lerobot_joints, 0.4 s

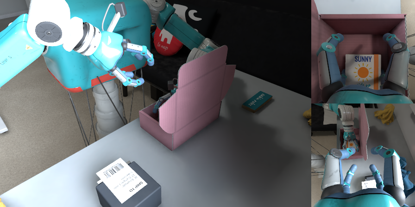R joints 76 57 -33 92 112 -79 102, 512 -143 314, 14 75 -65, 71 -53 -46, 52, tips 0 -33 123, 33 0 123, 0 33 123, -33 0 123. L joints 56 30 -43 99 -105 78 -69, 462 16 47, 2 -57 -82, -68 -61 40, 122, tips 0 64 123, 63 0 123, 0 -72 120, -72 0 120. Torso joints 361. Camera 926 -427 575, -63 50 -59, 64 77 -2
{"right_j1.pos": 76.0, "right_j2.pos": 56.9, "right_j3.pos": -32.7, "right_j4.pos": 92.2, "right_j5.pos": 111.7, "right_j6.pos": -78.6, "right_j7.pos": 101.8, "right_grip.pos": 41, "right_thumb_x.pos": 0.0, "right_thumb_y.pos": -32.8, "right_thumb_z.pos": 123.2, "right_index_x.pos": 32.7, "right_index_y.pos": 0.0, "right_index_z.pos": 123.0, "right_middle_x.pos": 0.0, "right_middle_y.pos": 32.7, "right_middle_z.pos": 123.0, "right_ring_x.pos": -32.7, "right_ring_y.pos": 0.0, "right_ring_z.pos": 123.0, "left_j1.pos": 55.8, "left_j2.pos": 29.5, "left_j3.pos": -42.7, "left_j4.pos": 98.8, "left_j5.pos": -105.3, "left_j6.pos": 78.4, "left_j7.pos": -68.7, "left_grip.pos": 97, "left_thumb_x.pos": 0.0, "left_thumb_y.pos": 63.6, "left_thumb_z.pos": 122.8, "left_index_x.pos": 62.7, "left_index_y.pos": 0.0, "left_index_z.pos": 122.9, "left_middle_x.pos": 0.0, "left_middle_y.pos": -71.8, "left_middle_z.pos": 120.3, "left_ring_x.pos": -72.1, "left_ring_y.pos": 0.0, "left_ring_z.pos": 120.3, "t1.pos": 361.0}

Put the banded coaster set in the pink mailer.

{"right_j1.pos": 76.1, "right_j2.pos": 56.8, "right_j3.pos": -32.7, "right_j4.pos": 92.2, "right_j5.pos": 111.7, "right_j6.pos": -78.6, "right_j7.pos": 101.8, "right_grip.pos": 41, "right_thumb_x.pos": 0.0, "right_thumb_y.pos": -32.8, "right_thumb_z.pos": 123.2, "right_index_x.pos": 32.2, "right_index_y.pos": 0.0, "right_index_z.pos": 123.2, "right_middle_x.pos": 0.0, "right_middle_y.pos": 32.2, "right_middle_z.pos": 123.2, "right_ring_x.pos": -32.2, "right_ring_y.pos": 0.0, "right_ring_z.pos": 123.2, "left_j1.pos": 55.7, "left_j2.pos": 29.7, "left_j3.pos": -42.5, "left_j4.pos": 98.9, "left_j5.pos": -105.2, "left_j6.pos": 78.3, "left_j7.pos": -68.7, "left_grip.pos": 92, "left_thumb_x.pos": 0.0, "left_thumb_y.pos": 84.2, "left_thumb_z.pos": 116.0, "left_index_x.pos": 85.8, "left_index_y.pos": 0.0, "left_index_z.pos": 115.1, "left_middle_x.pos": 0.0, "left_middle_y.pos": -51.1, "left_middle_z.pos": 127.6, "left_ring_x.pos": -50.2, "left_ring_y.pos": 0.0, "left_ring_z.pos": 127.6, "t1.pos": 360.9}
